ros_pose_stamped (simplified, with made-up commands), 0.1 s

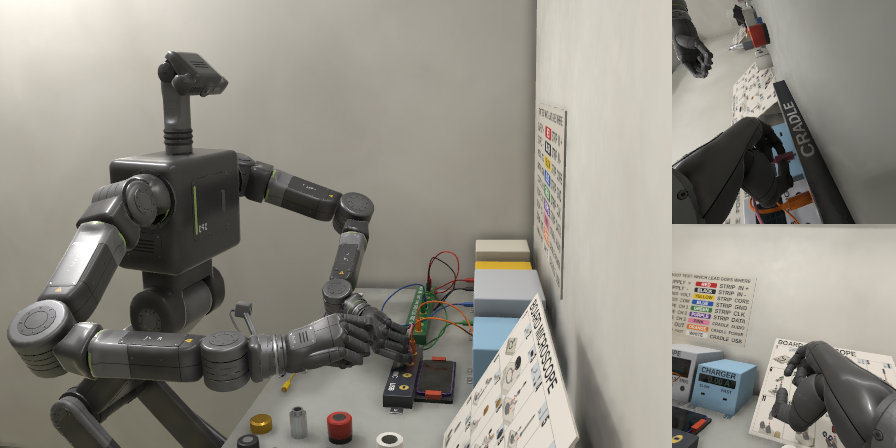R 557 -337 938, 54 64 -54, 71 0 71, 9, tips 17 30 106, 18 64 107, 7 43 74, -10 40 66, -21 39 59. L 560 -28 795, 89 18 -41, -22 97 -6, 0, tips 16 -36 105, 19 -57 107, 7 -45 62, -10 -43 56, -22 -42 50. Base. Camera 849 -1199 1339, -35 91 -21, 94 35 -5
right_pose: {position: {x: 0.5571, y: -0.3367, z: 0.9383}, orientation: {x: 0.523, y: 0.705, z: 0.477, w: 0.032}}
right_gripper: {position: 0.0087}
right_thumb: {thumb_x: 0.0171, thumb_y: 0.0300, thumb_z: 0.1061}
right_index: {index_x: 0.0177, index_y: 0.0643, index_z: 0.1073}
right_middle: {middle_x: 0.0067, middle_y: 0.0430, middle_z: 0.0737}
right_ring: {ring_x: -0.0099, ring_y: 0.0404, ring_z: 0.0658}
right_little: {little_x: -0.0215, little_y: 0.0388, little_z: 0.0594}
left_pose: {position: {x: 0.5597, y: -0.0281, z: 0.7948}, orientation: {x: -0.110, y: 0.833, z: 0.038, w: 0.540}}
left_gripper: {position: 0.0000}
left_thumb: {thumb_x: 0.0164, thumb_y: -0.0363, thumb_z: 0.1049}
left_index: {index_x: 0.0186, index_y: -0.0572, index_z: 0.1066}
left_middle: {middle_x: 0.0066, middle_y: -0.0450, middle_z: 0.0621}
left_ring: {ring_x: -0.0104, ring_y: -0.0429, ring_z: 0.0555}
left_little: {little_x: -0.0218, little_y: -0.0423, little_z: 0.0503}
base: {forward: 0.0000, left: 0.0000, turn_left: 0.000}

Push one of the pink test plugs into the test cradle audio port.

right_pose: {position: {x: 0.5577, y: -0.3366, z: 0.9380}, orientation: {x: 0.523, y: 0.705, z: 0.477, w: 0.032}}
right_gripper: {position: 0.0088}
right_thumb: {thumb_x: 0.0170, thumb_y: 0.0303, thumb_z: 0.1061}
right_index: {index_x: 0.0173, index_y: 0.0635, index_z: 0.1072}
right_middle: {middle_x: 0.0067, middle_y: 0.0431, middle_z: 0.0738}
right_ring: {ring_x: -0.0099, ring_y: 0.0406, ring_z: 0.0659}
right_little: {little_x: -0.0213, little_y: 0.0388, little_z: 0.0594}
left_pose: {position: {x: 0.5588, y: -0.0259, z: 0.7850}, orientation: {x: -0.109, y: 0.836, z: 0.040, w: 0.537}}
left_thumb: {thumb_x: 0.0205, thumb_y: -0.0506, thumb_z: 0.0976}
left_index: {index_x: 0.0223, index_y: -0.0423, index_z: 0.0970}
left_middle: {middle_x: 0.0066, middle_y: -0.0450, middle_z: 0.0627}
left_ring: {ring_x: -0.0106, ring_y: -0.0432, ring_z: 0.0553}
left_little: {little_x: -0.0210, little_y: -0.0418, little_z: 0.0509}
